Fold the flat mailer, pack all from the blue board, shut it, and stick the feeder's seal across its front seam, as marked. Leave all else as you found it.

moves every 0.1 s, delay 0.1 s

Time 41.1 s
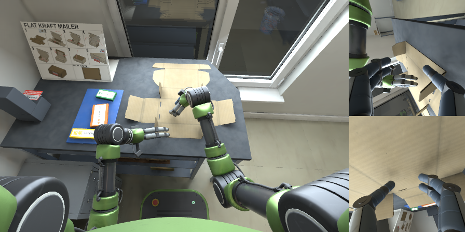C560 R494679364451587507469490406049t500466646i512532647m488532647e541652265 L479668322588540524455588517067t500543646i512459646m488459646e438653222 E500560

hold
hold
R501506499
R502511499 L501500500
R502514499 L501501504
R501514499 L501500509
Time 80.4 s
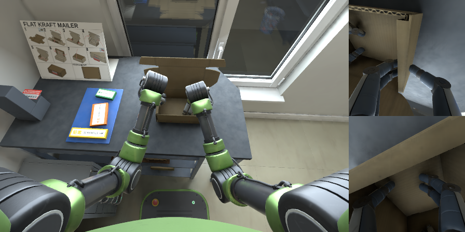C560 R513682366484599504462497408050t500466646i512533647m488533647e540652269 L473671370525591532403525505013t500513643i512484645m488482645e449650276 E500560

L492469501503499490500t500499500m500501500
L487482501501500489500
L485497501500500491500t500502501
L488509501499500494500t500505502i500498501m500499501
Ri500509501 L493515501t500507502i500497501
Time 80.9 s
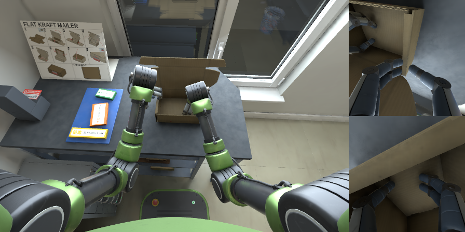C560 R513682366483599504462497408050t500466646i512533647m488533647e540652269 L470663370535586536407536505013t500513643i512484645m488482645e447650277 E500560

L497517500t500506502m500498501
L499518500i500499501
Li500502501
Rt500490501 L500512501
Li500507501
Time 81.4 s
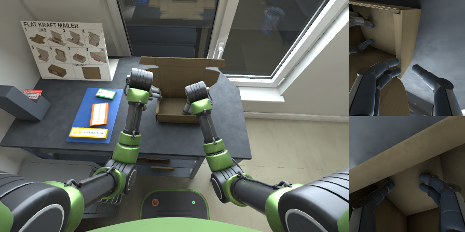C560 R512682366483599504462498408050t500465646i512533646m488533647e540652269 L468666371538585536408539505025t500520645i512475646m488480646e445651276 E500560

L500504501i500508501
Rt500491501 L500494501i500509501
Ri500509502 L501488501i500510501
Ri500509502 L501489501i500510500
hold
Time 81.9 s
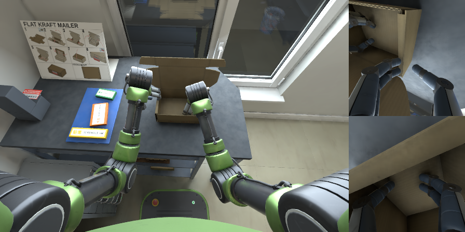C560 R513682366483599504462497408050t500466645i512533646m488533647e540652269 L468664370537586535408538505022t500520645i512481648m488480646e445650276 E500560

Li500502499
Li500497499
Lt500501500i500495499
Lt500501501i500496500
R500510498 L500499500i500497500
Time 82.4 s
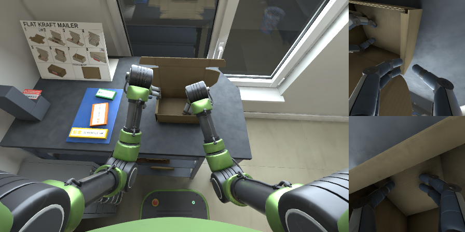C560 R513682366483599504462497408050t500466645i512534646m488533647e540652269 L468662370537586536407537505022t500520645i512482646m488480646e446650277 E500560

R500505498i500508502e501494498 L500494500e500494500
R500497498t500491502e501486498 L500486500e500486500
R501487498e501478498 L500477500e500477500
R501475498t500496501i500502500m500499500e501473500 L500469500e500472501
R501466499t500511498i500490498m500494499e500470502 L500465499e501470502
